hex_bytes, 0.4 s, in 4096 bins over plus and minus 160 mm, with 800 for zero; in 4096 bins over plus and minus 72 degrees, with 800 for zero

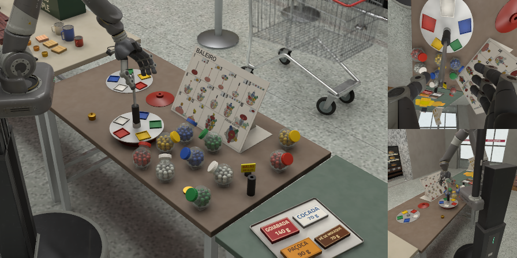R -233 1205 2080, 40 90 -18, 47 -4 88, 97, tips 0 -64 176, 30 58 178, 0 57 178, -30 57 178. Base. Camera 1493, -1 58 82, 100 1 0

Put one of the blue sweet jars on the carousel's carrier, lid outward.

5FE8328D979688070072A8008C98068007AF7FF8007CE8008007BA800800800800
